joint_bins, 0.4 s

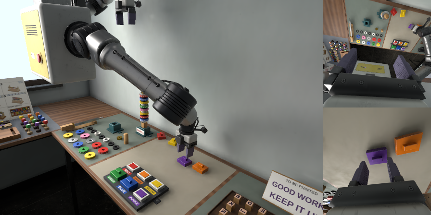R joints 20 65 -57 101 57 -64 42, 368 -416 61, 0 0 -100, -12 -99 -1, 48. L joints 120 18 -78 109 124 -99 97, 341 0 638, 0 0 -100, 0 -100 0, 94. Torso joints 439. Base. Camera -303 -949 583, 65 68 -34, 73 -69 2

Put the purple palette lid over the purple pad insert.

128 126 128 125 127 129 127 130 128 128 128 128 128 128 128 255 128 128 128 128
